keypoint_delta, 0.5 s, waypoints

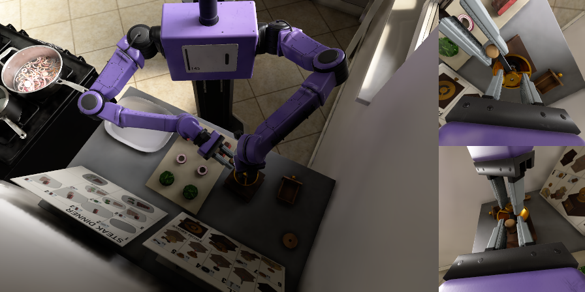R 35 932 339, 77 31 -55, -58 -1 -82, 25. L 85 925 302, 0 100 0, 98 0 20, 38. Base. Camera 1074, -1 92 40, 100 1 0

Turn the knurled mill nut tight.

R500500500 L501499500449501545547500454 B500500500
